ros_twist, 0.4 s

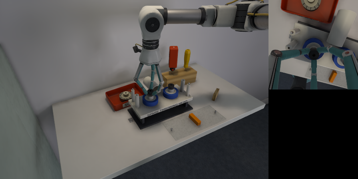R 432 -395 128, 1 -1 -100, -84 -55 0, 21, tips 0 -16 199, 15 8 199, -14 11 198. Base. Camera 260 207 586, 31 -75 -58, -94 -35 -4

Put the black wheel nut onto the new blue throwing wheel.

twist: {linear: {x: -0.001, y: -0.001, z: -0.001}, angular: {x: 0.01, y: -0.03, z: -1.56}}
gripper: {position: 0.006}
thumb: {thumb_x: 0.003, thumb_y: -0.001, thumb_z: 0.002}
index: {index_x: 0.000, index_y: 0.000, index_z: 0.000}
middle: {middle_x: -0.001, middle_y: -0.004, middle_z: 0.002}
cmd_vel: {linear: {x: 0.000, y: 0.000}, angular: {z: 0.000}}
